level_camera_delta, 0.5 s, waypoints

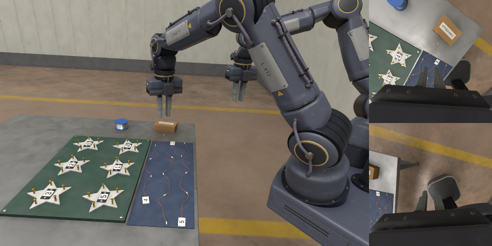R 221 280 888, 0 100 0, 96 0 30, 16. L -55 307 762, 1 100 -1, 92 0 40, 16. Camera 1277, 2 41 91, 100 -5 0

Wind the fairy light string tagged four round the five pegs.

R490544489500537500501 L501577560501524501501
